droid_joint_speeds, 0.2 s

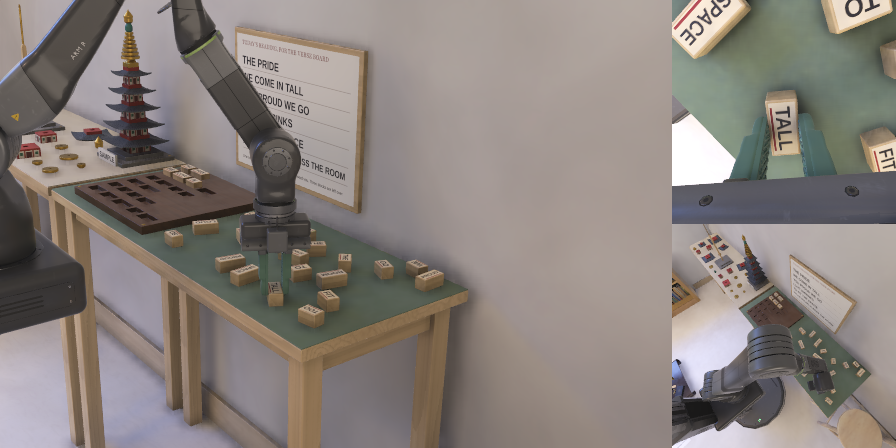R joints 29 49 96 0 34 -90, 427 -281 766, 0 0 -100, 87 -49 0, 23. Torso joints 419. Base. Camera -294 -1294 1324, 60 72 -34, 77 -63 3

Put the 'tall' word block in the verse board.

[-0.01, -0.01, 0.01, 0.00, -0.01, 0.01, 0.91, 0.000, 0.000, 0.000, 0.00]
